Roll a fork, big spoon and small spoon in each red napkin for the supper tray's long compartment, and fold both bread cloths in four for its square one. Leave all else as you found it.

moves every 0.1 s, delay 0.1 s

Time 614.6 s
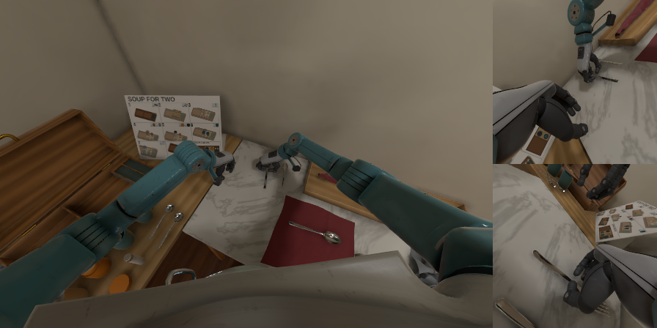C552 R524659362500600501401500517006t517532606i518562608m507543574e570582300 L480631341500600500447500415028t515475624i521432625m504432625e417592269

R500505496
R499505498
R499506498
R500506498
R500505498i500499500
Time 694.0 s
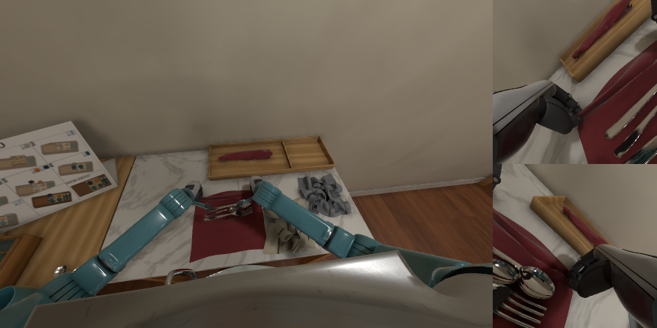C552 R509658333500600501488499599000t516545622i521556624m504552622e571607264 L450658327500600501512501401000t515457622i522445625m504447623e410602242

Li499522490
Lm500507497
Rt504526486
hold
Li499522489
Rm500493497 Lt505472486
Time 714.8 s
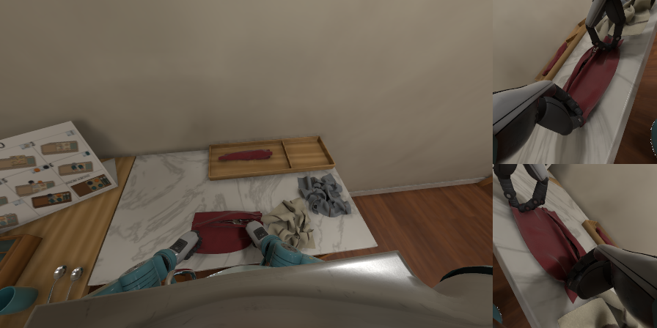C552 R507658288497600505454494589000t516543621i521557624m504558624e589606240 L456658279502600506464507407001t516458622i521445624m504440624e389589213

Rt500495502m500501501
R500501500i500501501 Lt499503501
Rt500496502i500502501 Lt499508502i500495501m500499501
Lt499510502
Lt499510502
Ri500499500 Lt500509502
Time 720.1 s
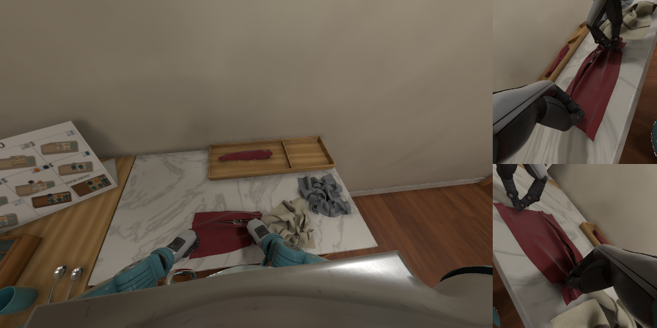C552 R508654289497600506454493589000t515544624i522549625m506551626e590605241 L455654280502600506464507407000t514454622i523448626m503451625e387588214

R500501500e500497499 L500501500t500501500e501497500
Re499492499 Li500501500m499498501e502494499
Re499488498 Le504491498
R500501499e498485498 Le506490497
Re497483498 Le507488497
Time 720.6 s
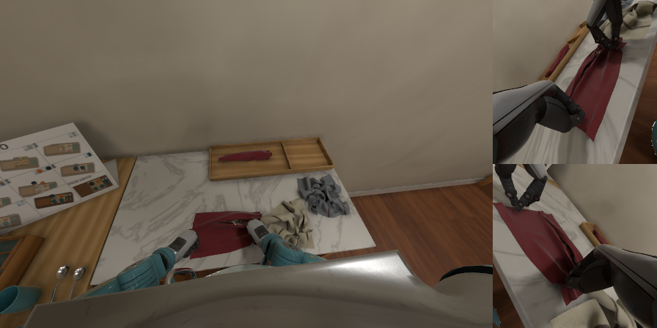C552 R508658289497600506455493589000t515544624i522549625m506551626e590605241 L455657280502600506464507407000t514455622i523449626m503450625e388589214

Re497482498 Le507487498
Re496482498 Le507487498
R500500500e496483499 Lm501500500e507488498
Re497485499 Le507489498
R500499500e497488499 L500500499e505491499
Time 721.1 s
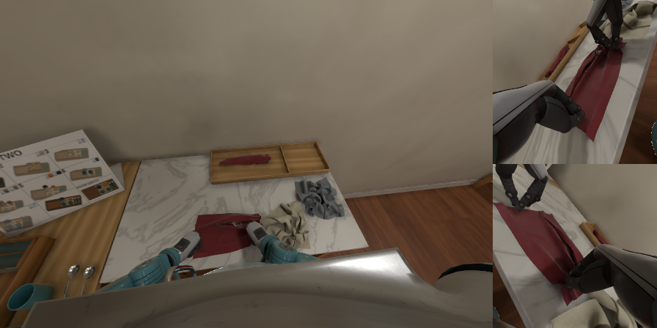C552 R508668290497600506455493589000t515544624i522549625m506551626e588606242 L455668282502600506464507407000t513456622i523449626m503449626e392592215

Re498491499 L500499500m500501500e504493499
Le502496499
Lm500501499
hold
hold
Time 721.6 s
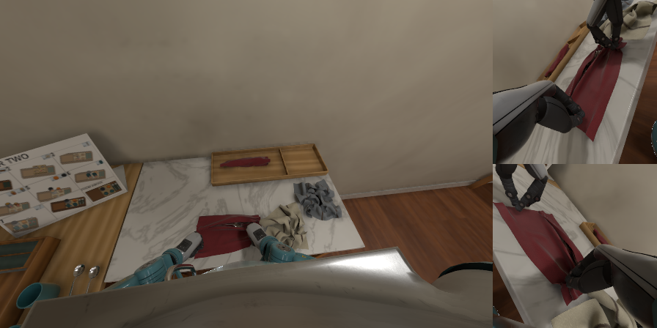C552 R507672291497600506455493589000t515544624i522549625m506551626e587607242 L455672282502600506464507407000t513456622i523449626m503450626e394594215

R500498500499501500500 L500499500500499500500
L500498500499497500500t500503500i500498500m500499500
R499497500499502500500t503524488i498484492m499491495 L501498500499496500500t500509501i500492501m500494500
R498496500499503499500t501509496i499496498m498497498 L502497500499495500500t500508501i500493501m500496500
R498495500499503499500t500493500i500508500m498507500 L502497500499494500500t501511501i500490500m501491500
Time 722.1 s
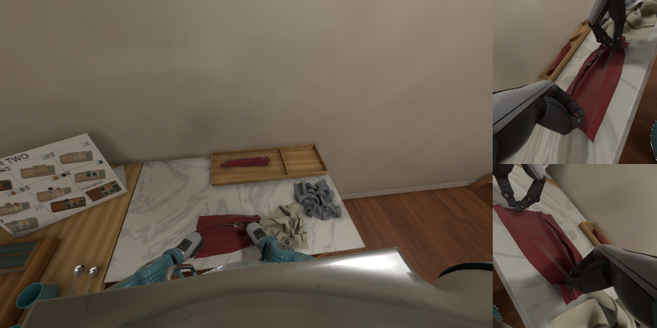C552 R507671291497600505457494590000t514544624i521549625m506551626e586607242 L455671282502600505468506405000t513461623i523445626m503446625e394594215

R498495500499503499500t501497500i501504500m499502500 L502497500498493500500t501504500i499496499m501496500
R498496500499503500500t502490501i500508500m500508500 L501497500498494500500t501506500i499494499m501493500
R498496499499503500500t501495501i500503500m500503500 L501497500499494501500t501503501i499497500m500496500
R499497499499503500500t500492500i500508500m500507500 L501498500499494501500t500506501i499494500m500494500
R499498499499503499500t500498500i500502500m500502500 L501499499499495500500t500504501i499497500
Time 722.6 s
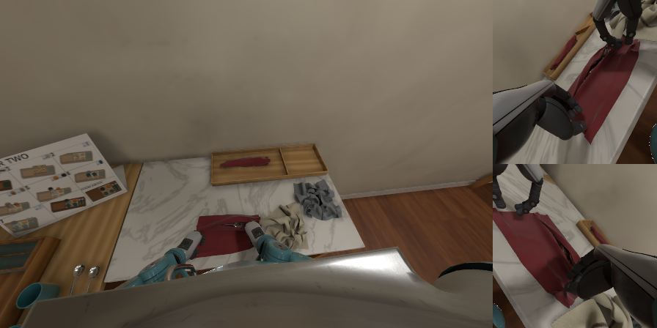C552 R506669291498600503462497592007t515536625i521557625m504558625e584607241 L456670282501600503480503402017t514470624i522437626m504438625e397596213

R499499499499503499500t500494500i500507500m500506500 L500500499500495500500t500505500i500495500m500495500
R499499498t500498500i500502500m500502500 L500501499500495500500t501502500i500498500m500498500
R499500498500502500500t500494500i500506500m500506500 L500502499500495500500t501504500i500496500m500495500
R498500498500503500500t500498500i500502500m500501500 L499502499500496500500t501502500i500498500m500497500
R499500498500503500500t500494500i500506500m500505500 L499501499499496500500t500505500i500495500m500494500
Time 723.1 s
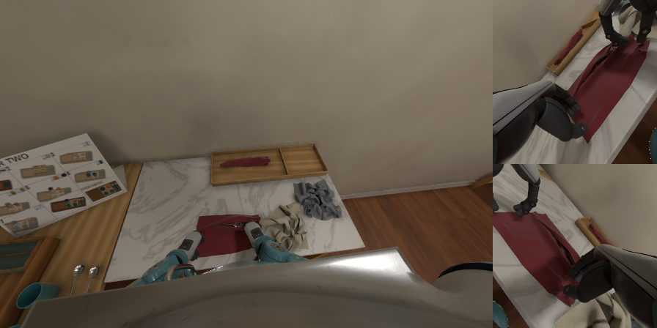C552 R506668290499600502466498594020t515529624i521564625m504565625e582608239 L456670282501600502488502401029t515475624i521431626m504431625e400598210

R499500498500502500500t500498500i500502500m500502500 L499501499499495500500t500502500i500498500m500498500
R499500499500502500500t500494500i500505500m500506500 L500501499500495500500t500506500i500494500m500495500
R499500498499502500500t500498500i500501500m500502500 L500502499500496501500t500502500i500498500m500498500
R499500498499502500500t500496500i500504500m500504500 L499501499500497500500t500505500i500495500m500495500
L499501499500497500500
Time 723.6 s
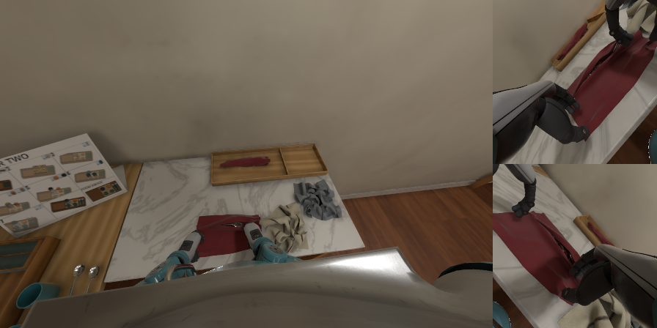C552 R505668289499600501470499595031t515524624i521570625m504570625e580609238 L455671281501600501497501400040t515480624i522425626m504425625e403599208

hold
hold
hold
hold
R501502500501501500500i500499500m500499500 L500501500
R503503501t500502500i500498500m500497500 L500502501500499500500
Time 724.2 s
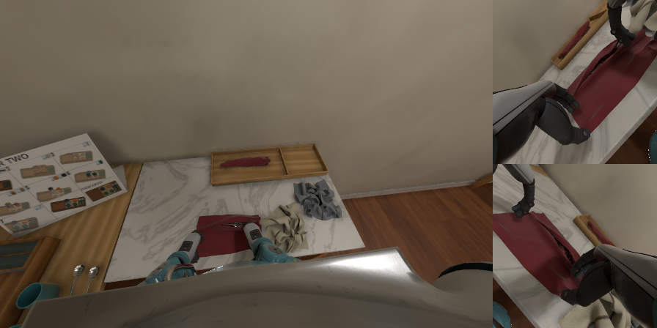C552 R505668289499600501471499596035t515522624i521572625m504572625e580609237 L455671281500600501498501400045t515483624i522423626m504423625e404599208

R505505503502501501500t501505500m500499500 L500503502500497500500
R507506505503501501500t501511498i500495499m500498499 L500503502500497500500
R507507504503502500500t500501500i500499500m500499500 L500504501500497500500
R506507504502502500500t500507498i500495499m500496499 L499504501500497500500
R504506503t500497501i500500501m500499501 L499504501500497500500
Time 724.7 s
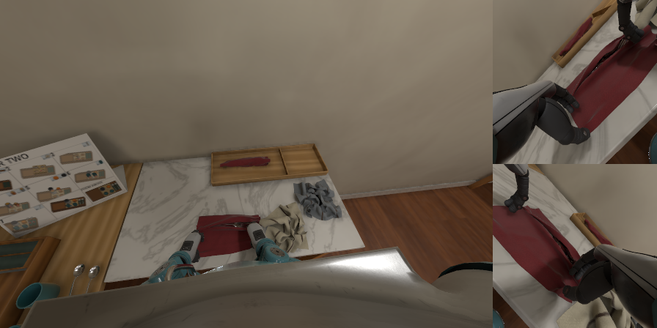C552 R508672291499600506474494596025t515529624i521568625m504569625e581608236 L455673282500600501504501400045t515483624i522423626m504423625e407601207

R503506502t500503500i500498500m500499500 L499504501
R502505501499500500500t501509498i499494499m500497499 L500503501
R501504501498500500500t500498500i499500500m500499500 L500503501
R500504501498500500500i500502501 L500503500
R499504500498500499500 L500503500
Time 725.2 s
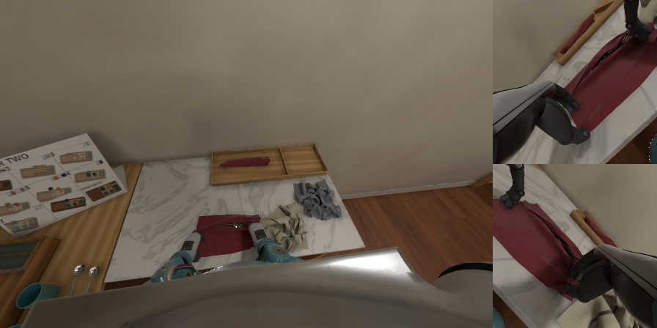C552 R509674291499600504474496596018t516532623i520564625m504566625e582608237 L455675282500600501505501400045t515483624i522423626m504423625e408601208

R499503500 L501503500
R500503500499500500500
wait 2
Rt500499501
hold
Lt501497500i500502500m500501500
Rt500498500 Lt501491499i499506499m500503499
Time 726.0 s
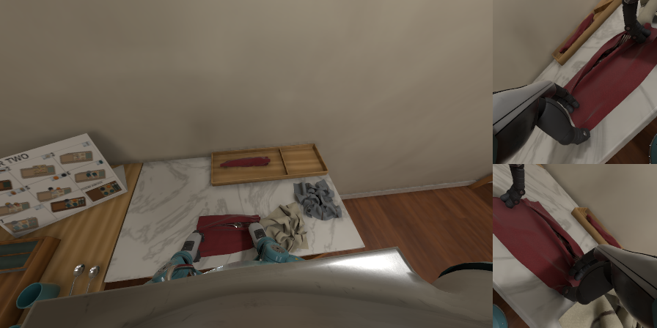C552 R509675292499600502474498597025t515527624i521567626m504567625e581608238 L455675282500600501505501400046t515483624i521423626m504423625e408601208

Lt501486498i499509498m500505499
Lt501486498i500509498m500505499
L500501500t501487497i500509498m500505499
Lt500494499i500505500m500504500
Lt500500501i500501501
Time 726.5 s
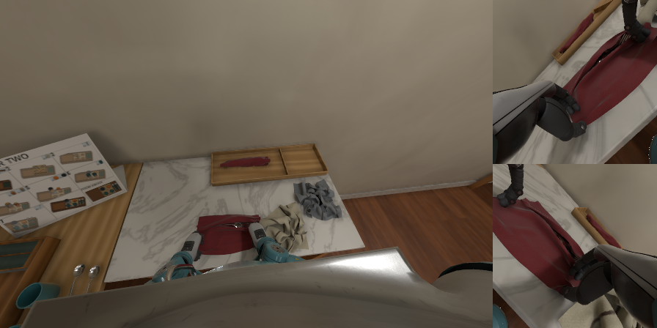C552 R509675292499600502474498597025t515527624i521567626m504567625e581608238 L455676282500600501505501400022t516468622i521434623m504428624e408601208

Rt499498501 Lt499504502
Lt500504502i500498501
L499500500501500500500t500506501i500496501m500499501
Lt500509501i500494501m500498501
L500501500t499509501m500498501
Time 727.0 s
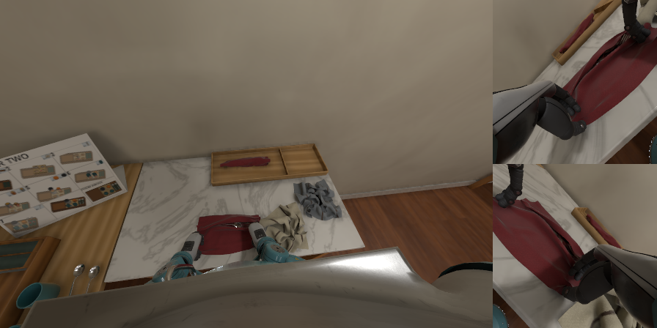C552 R509675292499600502474498597025t515527625i521567626m504567625e581608238 L455676282500600502505502400022t516469623i521434625m504431625e408601207

Lt499506501i500498500m500500501
Rt500497500 Lt499505501m500501500
L500501500i500501500
hold
Rt500503500i500497499m500499500 Lt500499500i500502500m500501500
R500501500501500500500t501509498i500493498m500497499 Lt501489498i500507499m500504499
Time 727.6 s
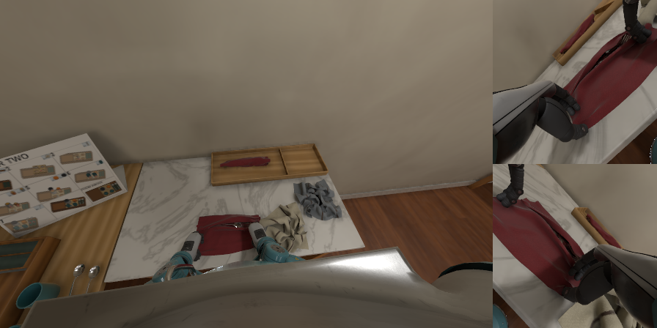C552 R509675292499600502474498597026t515526624i521567626m504567625e581608238 L455675282501600502505502400030t515475624i521430625m504430625e408601207

Rt501516496i500490497m500495498 Lt502480495i500512497m500507498
Rt501516495i500490497m500495498 Lt502479494i500512497m500507498
Rt502518493i499489496m500494498 Lt501483494i500511496m500508498
Rt501512496m500495499 Lt500495499i500504499m500504499
Rt501507498i499495499m500497500 Lt499502501i500501500m500502500
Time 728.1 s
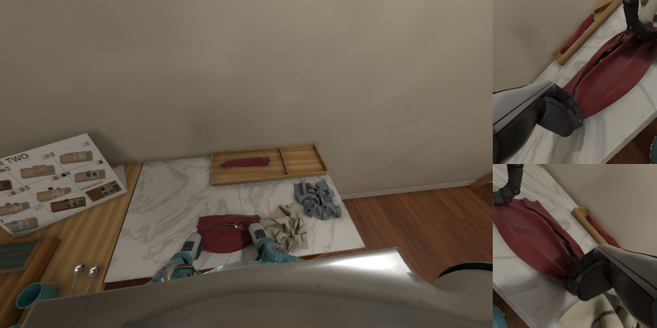C552 R509676291499600503474497597001t516543620i521556622m504561623e581608237 L455676282500600502505502400001t517456619i521442623m504438623e408601207

Rt501504499i500496499 Lt499505502i500499501m500499501
Rt501504499i500494499 Lt499505502
Rt501502500i500496500 Lt499507503i500496502m500498502
R500500500501500500500t500499501i500498500m500501501 L500500500501500500500t499510503i500495502m500497502
Rt500497501i500499500 Lt500509502i500495501m500497501
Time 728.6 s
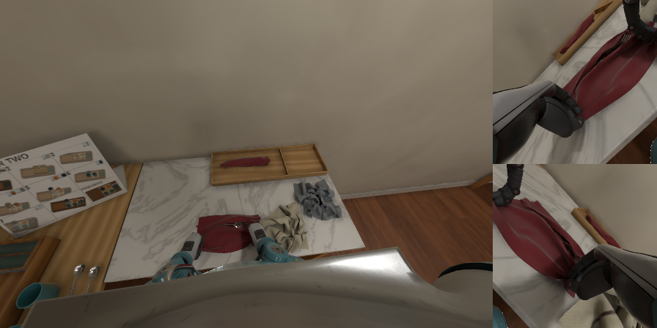C552 R509676292499600503474497597000t516543621i521556624m504558623e581608237 L455676282500600502505502400006t516461622i521441624m504439624e408601207

Rt500497501i500500501m500501501 Lt500507502i500497501m500497501
Rt500496502i500501501m500501501 Lt500505501m500497500
Rt500496502i500502501 Lt500505501m500499500
Lt500505501
Lt500505501
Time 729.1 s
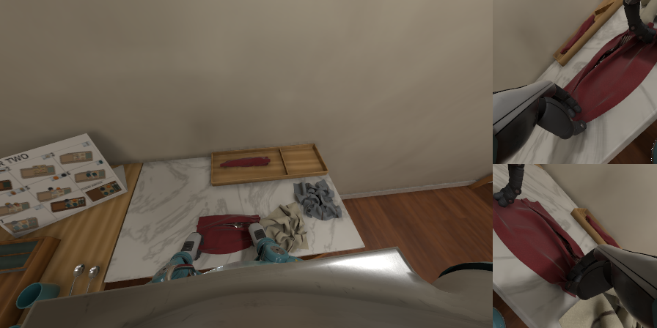C552 R509676292499600504474496596006t515538623i521557625m504560625e581608237 L455675282500600503505503400019t515469624i521436626m504435625e408601207

Lt500505501
Lt500504501i500501500
Rt500498500 L500502499499500500500t500498500i500503499m500501500
L500502499498500500500t501491498i500508498m500503499
Lt502484495i499511496m500505498
Rt500498501 L500501500t502484495i499510497m500505498
Lt502482493i499511496m501507498
L500500498t501486495
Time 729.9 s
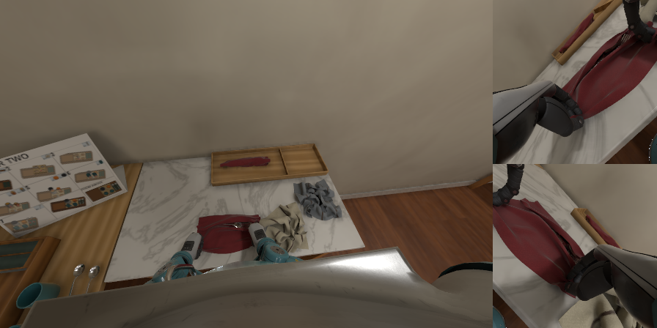C552 R509676292499600504474496596007t515536623i521557625m504560625e581608237 L455676282501600502505501400002t516459621i520445623m504440623e408601208

Lt501488495
Lt501491497i500508497m500501500
Lm500501500
L500500499t501493498i500508498
Lt500494498i500507498m500501500
Lt500496499i500506499m500500501
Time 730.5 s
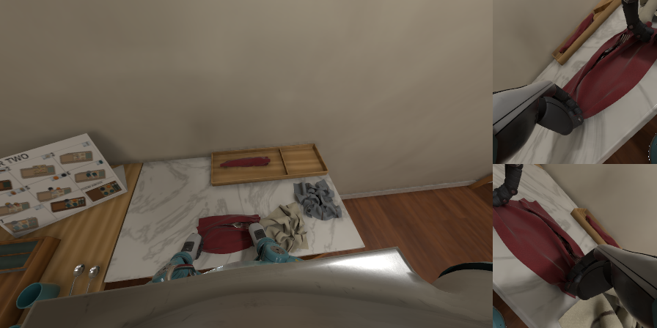C552 R509675292499600504474496597007t515536624i521557625m504560625e581608237 L455676282501600502505502400000t516457622i521444624m505444623e408601207

Lt500498500i500504499
Lt499500500i500503499m500499501
Lt499501501i500502500
Lt499502501i500501500
Lt500503501i500500501m499498501
Lm499499501
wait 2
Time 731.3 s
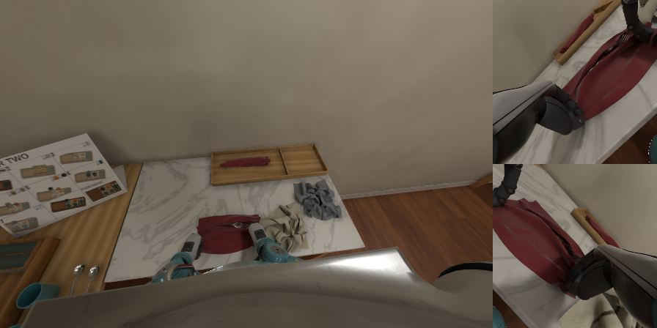C552 R509675292499600504474496596007t515537624i521557625m504560625e581608237 L455675281501600502505502400003t516462624i521446625m504443625e408601207

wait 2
Lt500501500
hold
Rt500505499i500496499m500498500 Lt500494499i500503499m500502500
Rt502516494i500489496m500494498 Lt502483494i499510495m501506498
Rt503527488i499482492m500490496 Lt503473487i498517491m501509495
Rt504528485i499482491m501490495 Lt504470484i498520489m501510495
Rt504526486 Li496520490
Ri500481491 Lt503474486i493517492
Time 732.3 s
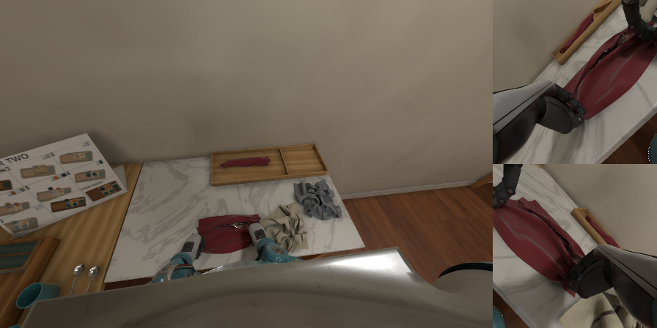C552 R509676292499600504474496596000t514543622i520554624m504553623e581608237 L455676281500600502505502400000t516456622i527448624m505447623e408601207

Rm500494498 Li496519491
Rt505526487i500480491 Lt505474486i497520490
Rm500493497
Rt505527486 Li498521490
Ri500479490m500493497 Lm500509496
hold
Rm500492497 Lt505473486m501510496
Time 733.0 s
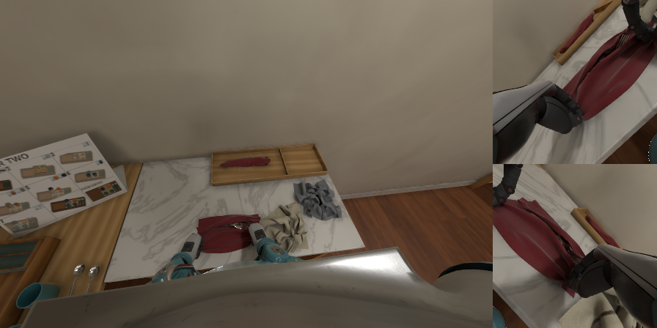C552 R509676292499600504474496596000t514544622i520554625m505553623e581608237 L455675281501600502505502400000t514456622i522447625m504446624e408601207

Rt505528485
Li497521489
R500499500 L500500500t505472485m501510495
R500497500 L500498500
R500496499 L500497500e497499502
R500495499 L500495500e496498502
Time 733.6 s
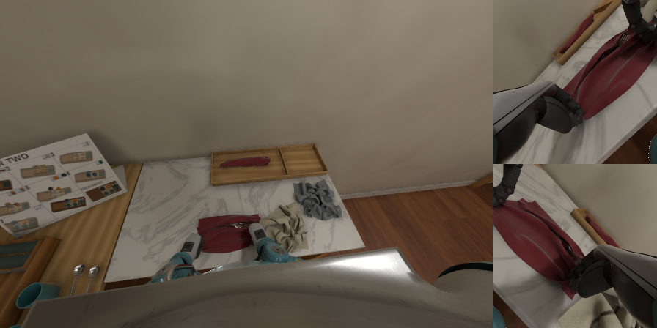C552 R509675292499600504474496596000t514543622i520553625m504552623e581608237 L455675281500600501505501400000t514456622i522448625m505446624e408601207

R500495499 L500495500
R500495499 L500495500
R500495499 L500495499
R500495500 L500495500
R500495500 L500495500
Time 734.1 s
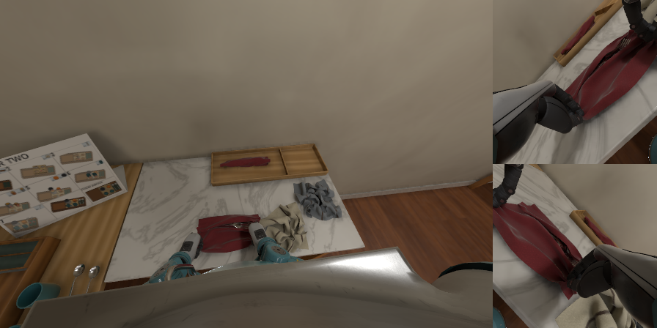C552 R509672291499600504474496596000t514543622i520553625m504552623e582608237 L455672281501600502505502400000t514456622i522448625m505446624e406600207

R500495499 L500495500
R501496499 L500496500
L500497500
R500499500
hold
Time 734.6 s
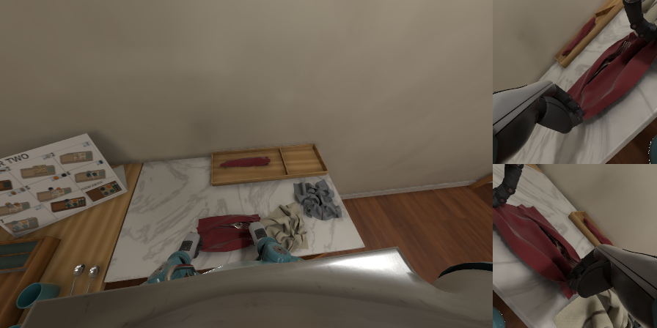C552 R509670291499600504474496596000t514543622i520553625m504552623e582608236 L455670281501600502505502400000t514456622i522448625m505446624e406600207

hold
R500499501 L500499501
R500498501499501500500 L500497502499500500500
R501496502498501500500 L499495503
R500494503498501500500e501500507 L498493504498499500500
R501493505498501499500 L498492505
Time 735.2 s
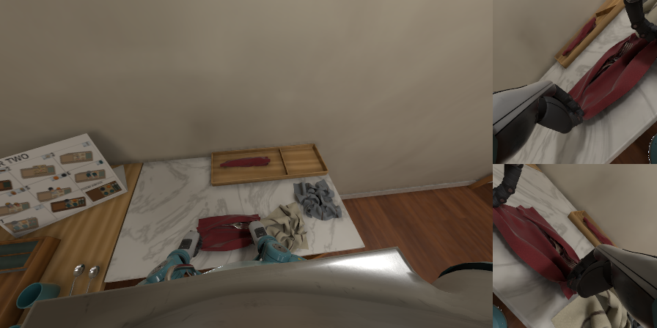C552 R509669291499600502475498597000t514543622i520553625m504552623e582608237 L455669282501600500505500400000t514456622i522448625m505446625e405600208

R501493505497502499500 L498491506498500500500
R501493504497502500500 L498491506498500500500
R501492504497501500500 L498491505498500500500
R501492504498501499500 L499491505498499500500
R501493505498502499500 L498491506498499500500
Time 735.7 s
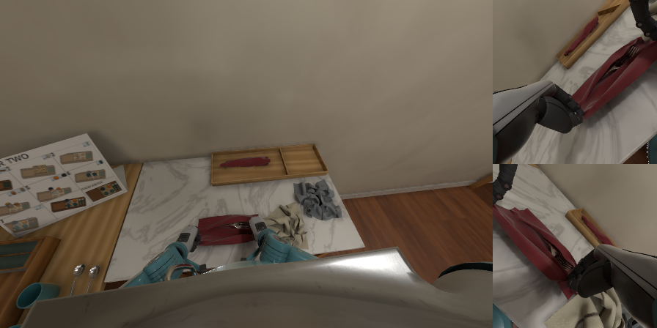C552 R510665294500600497477503597000t514543622i520553625m504552624e582608240 L454664285501600497506497400000t514456622i522448625m505446625e404600211

R500495505497502499500i500479489 L498493507498499500500
R500495506 L498494508498499500500
R500496506498501500500 L498495509498499500500
R500497507498501500500 L498496510498499500500
R500498508498501500500 L499497510498499500500
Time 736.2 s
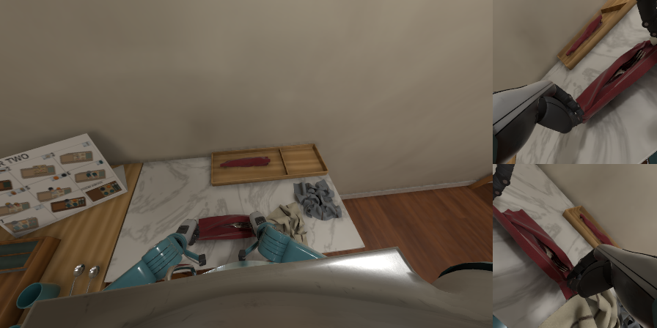C552 R510662296501600493480507598000t514543622i520553625m504552624e580609242 L453661289501600493508493401000t514456622i522448625m505446625e404600214

R500498507498502499500 L499497511498499500500
R500498507498502499500 L498497510498499500500
R499497507498501500500 L498496510498499500500
R499497507498501500500 L498496510498499500500
R500498507498501499500 L498497511498499500500e499501513
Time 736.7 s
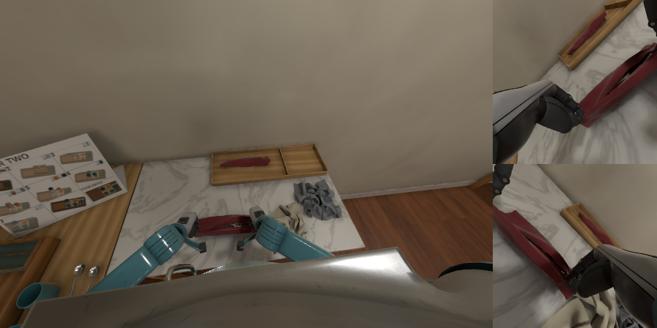C552 R509661300501599489482511598000t514543622i520553625m504552624e578609245 L452659294501599489510489401000t514456622i522448625m505446625e405602220

R500498507498501499500 L498497510498498500500
R500498508498501499500 L498497510498499500500
R500499508498501500500 L499498510498499499500
R500500507498501500500 L498500511497499499500
R500501508497501499500 L498501511497500500500
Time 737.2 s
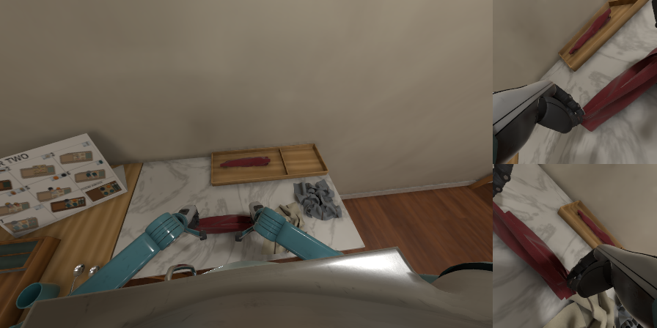C552 R509660304502599485485515598000t514543622i520553625m504552624e575610249 L451657300503599485512485402000t514456622i522448625m505446625e406602227

R499502508497501499500 L498502511497500500500
R499502508497501500500 L498503510497500500500
R500502508497501500500 L499503510497500500500
R500502508497501499500 L499502511498500500500
R499502508497501499500 L498502511498500500500
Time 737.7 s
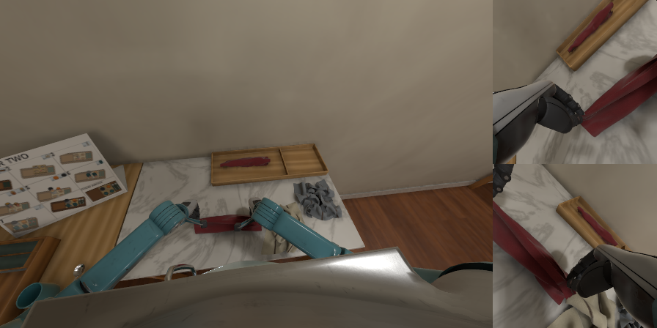C552 R508661308502598479487521597000t514543622i520553625m504552624e572610253 L451659305503598480512480403000t514456622i522448625m505446625e407603233

R499502508498501499500 L498502510497500500500
R500502507498501500500 L499503509497500499500
R500501505498501500500 L499502507
R500501504 L499501505499500500500
hold
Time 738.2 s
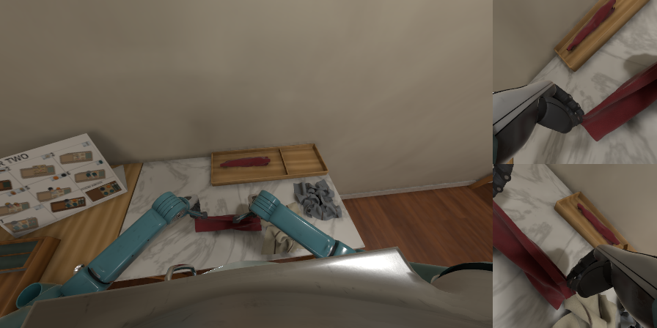C552 R508662311503597476488524596000t514544622i520553625m504552624e570609256 L450660309504597476512476404000t514456622i522448625m505446625e409603237

hold
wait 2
R500501501 L499501501
R500501502499500500500 L499502502499500500500
R500502504 L499503504
R500503507498500499500 L499504506498500500500
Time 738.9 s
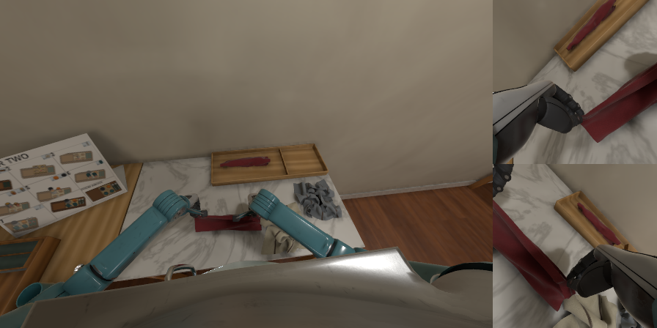C552 R508662312503597475488525596000t515544622i520553625m504552624e569609257 L450660310503597475512475404000t514456622i522448625m505446625e409603238

R500503508498500499500 L499505507
R499503508498500500500 L499505507498500500500
R499504507498500500500 L499505507498500500500
R499503508498500500500 L498506507498500500500
R499503508498500500500 L498506507498500499500
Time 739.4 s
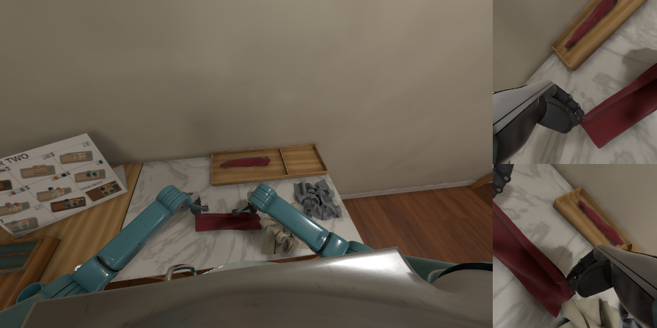C552 R507664316503596472489529595000t515544622i520553625m504552624e567609260 L450663314504596472512471405000t514456622i522448625m505446625e411603242

R499504508498500500500 L498505507
R500504508 L499505506498500500500
R500505507499500499500 L499506506
R499506506498500499500 L499506506499500500500
R499505506 L499507505499500500500
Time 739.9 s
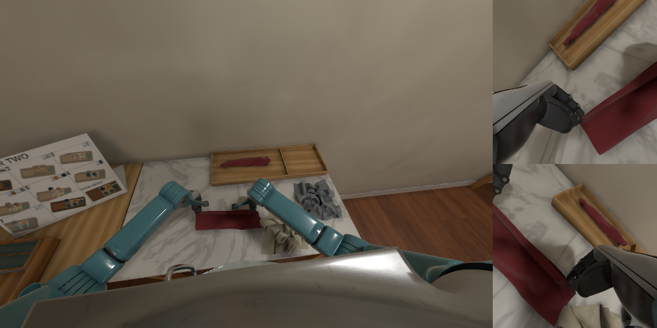C552 R507666319504595469489532594000t515544622i520553625m504552624e564608264 L449666317504595469512468406000t514456622i522448625m505446625e413603246

R499505506499500500500 L498507505498500500500
R500506506499500500500 L499507505
R500506506499500500500 L499507506499500500500
R499506506499500500500 L499507505499500500500
R499507506498500500500 L499506504498500500500
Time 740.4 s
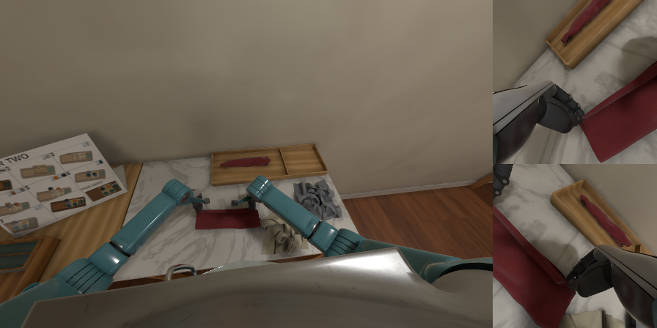C552 R506670323504594466489534593000t515544622i520553625m504552624e561607267 L448670320504594466511466407000t514456622i522448625m505446625e416603250

R499507506498500500500 L499506504
R500506506498500500500 L499506504498500500500
R500506505 L500506503
R500505503499500500500 L500504502499500500500
R500503502 L499503501
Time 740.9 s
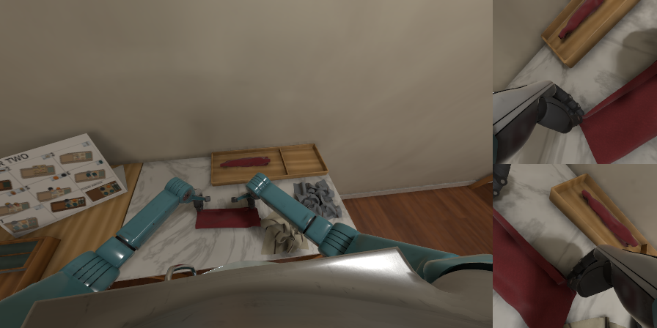C552 R506673325504593463489537592000t515544622i520553625m504552624e559606270 L448673321505593463511463408000t514456622i522448625m505446625e418602252

L499501501
R500500501
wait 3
Rm501492496
hold
hold
R500500501 L499500501
R499500502
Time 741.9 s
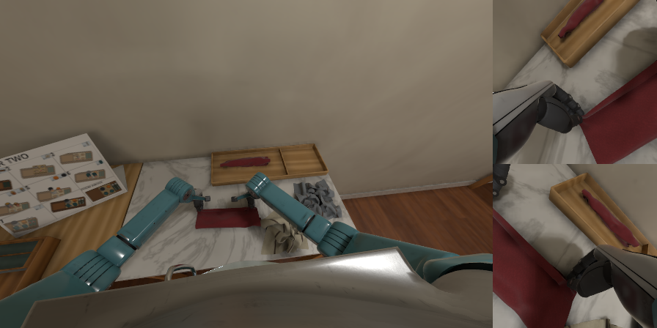C552 R506673326504593463489537592000t515544622i520553625m504552624e558606271 L448673322505593463511463408000t514456622i522448625m505446625e418602253

R498500504 L498500503
R498501505 L497501504
R497501505 L496500505
R497500506 L496500505
R497500507 L496500506
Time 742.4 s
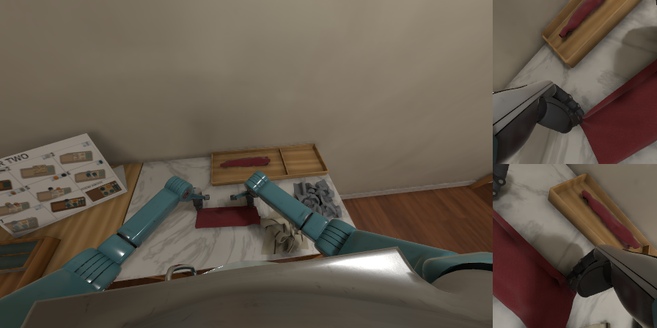C552 R505673327504593463489537592000t515544622i520553625m504552624e556605272 L447673323505593463512463408000t514456622i522448625m505446625e418602254

R496500507 L496500506
R496500506 L496500505
R497500506 L497501504
R497501506 L497500505
R497501506 L496500505
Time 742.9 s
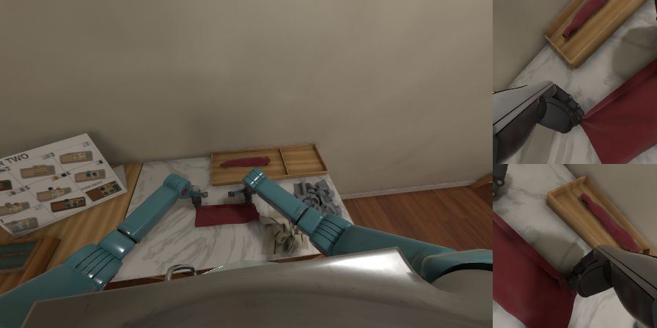C552 R502673331504593463489537592000t515544622i520553625m504552624e553603276 L445674326505593463512463408000t514456622i522448625m505446625e418601257

R497500506 L496500505
R497500506 L496500505
R498500504 L497500504
R499500503
L499500501
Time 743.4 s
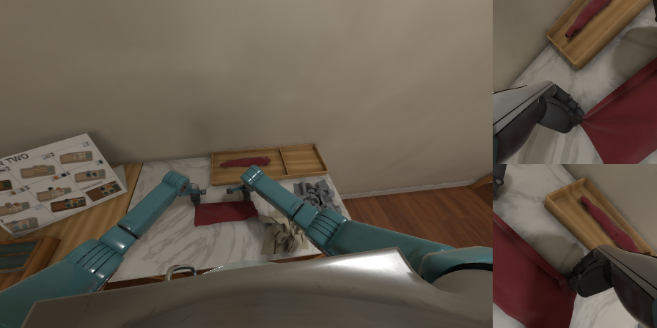C552 R501674334504593463489537592000t515544622i520553625m504552624e551602278 L443674328505593463512463408000t514456622i522448625m505446625e419600258

hold
R500500500
hold
hold
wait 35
R500500501501500500500 L499500500501500500500
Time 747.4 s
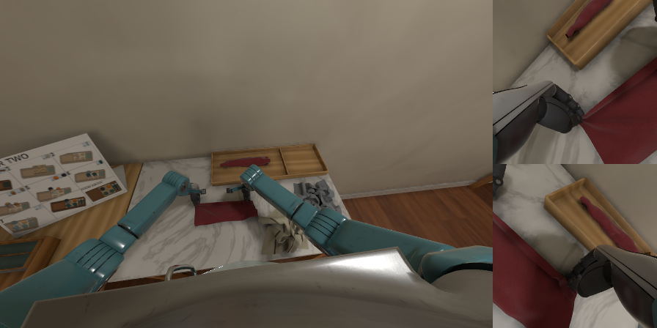C552 R501674334504593463489537592000t515544622i520553625m504552624e550601278 L443674329505593463512463408000t514456622i522448625m505446625e419600258

R499500502502500500500 L499500500502500500500
R499500503504500500500 L499500501504500500500
R498500505505499500500 L499500501505500500500
R499500505506499501500 L499500501506500501500
R499500505506500501500 L498500502506500501500
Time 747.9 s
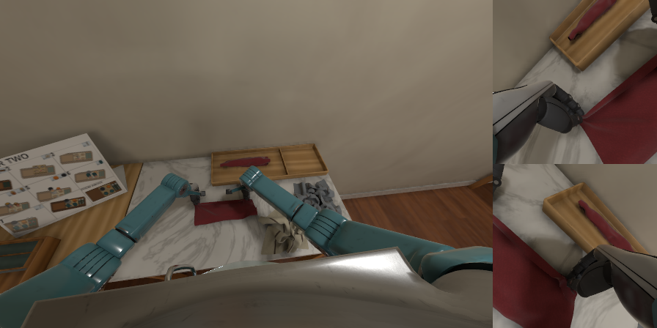C552 R500674336504595469488532594000t515544622i520553625m504552624e551602277 L443674329504595469512469406000t514456622i522448625m505446625e418601256

R499501505506500501500 L498501502506500501500
R498501505506500500500 L498500502505500500500
R499500504505500500500e503500500 L499500501504500500500
R499500503 L499500500503500501500
R500500502502500501500 L500500500502500501500
